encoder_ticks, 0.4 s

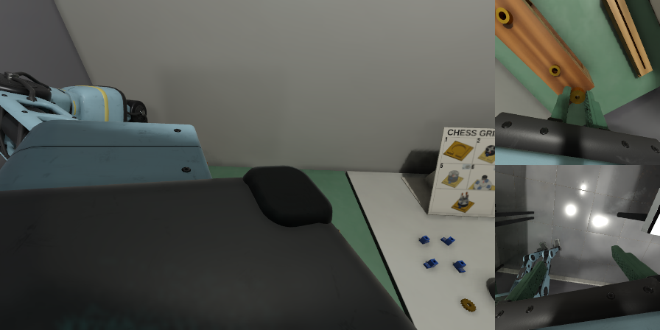R joints 17 116 10 99 118 -98 13, 351 -508 434, 0 0 -100, 0 -100 0, 110. L joints 90 132 -111 81 -74 61 51, -47 762 121, 1 0 -100, -95 -32 0, 24. Torso joints 491. Base. Head 70 40. Camera 78 80 624, 26 72 -64, 94 -34 0
2236,3370,2167,3173,3391,936,2194,110,3076,3550,785,2967,1208,2746,2633,24,491,0,0,2048,2843,2504

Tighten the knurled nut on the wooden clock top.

2234,3370,2167,3173,3391,937,2194,110,3123,3564,792,2970,1159,2778,2063,18,491,0,0,2048,2843,2504
